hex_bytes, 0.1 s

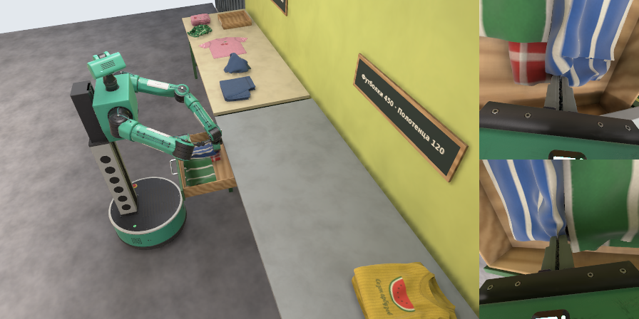R -454 1550 1760, -9 93 35, 20 37 -91, 3. L -258 1552 1808, -8 93 36, -21 -37 90, 2. Base. Camera 2297, -4 68 74, 100 6 0

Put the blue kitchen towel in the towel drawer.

800800800800800800FE97FF7FA806800800800FED800800800
